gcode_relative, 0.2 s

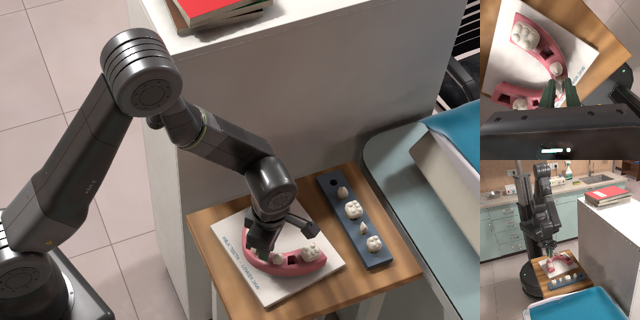R 482 -206 77, 0 0 -100, -91 -41 0, 16. Base. Camera -122 -786 1462, 41 45 -79, 75 -66 2

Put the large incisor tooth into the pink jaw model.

G91 G1 X0.1 Y0.2 Z-8.2 A0.0 B0.0 C0.0 S0.5
